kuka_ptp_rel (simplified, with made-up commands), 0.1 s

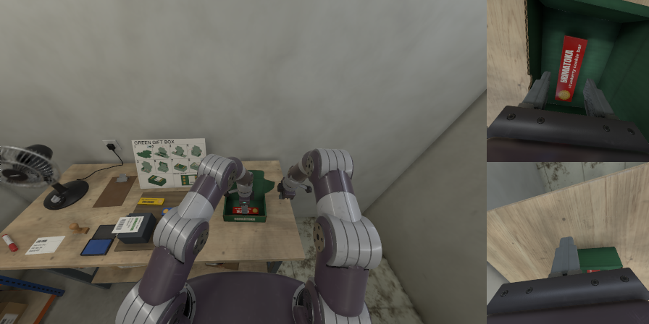R joints 4 36 27 86 16 23 -106, 521 -197 99, 17 9 -98, -99 4 -17, 0. L joints -24 54 10 83 1 33 -68, 486 -2 64, 0 -1 -100, 100 -2 0, 57. Torso joints 838. Base. Camera 27 0 818, 72 1 -69, 1 -100 0

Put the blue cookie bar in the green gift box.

R: PTP_REL {A1 -0.03, A2 0.09, A3 -0.05, A4 -0.09, A5 -0.08, A6 0.06, A7 0.11}
L: PTP_REL {A1 1.76, A2 -2.36, A3 0.31, A4 2.02, A5 0.03, A6 0.05, A7 -1.78}
